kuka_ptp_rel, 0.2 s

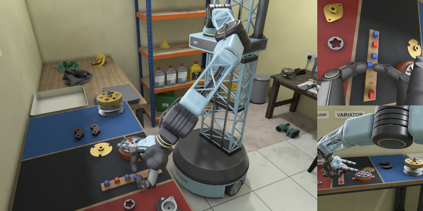R joints -55 90 -57 41 30 55 130, 895 462 26, 41 -34 -84, -16 -94 30, 13, tips 0 -20 158, 30 123 158, 0 16 161, -30 121 160. Torso joints 658. Camera 1139 996 616, -48 -74 -47, -83 55 -2

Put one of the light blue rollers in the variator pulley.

PTP_REL {A1 0.09, A2 0.16, A3 -0.01, A4 -0.30, A5 -0.02, A6 0.09, A7 0.14}
GRIP(4.9)
SET_thumb({thumb_x 0.0, thumb_y 1.6, thumb_z 0.1})
SET_middle({middle_x 0.0, middle_y -3.1, middle_z 0.0})
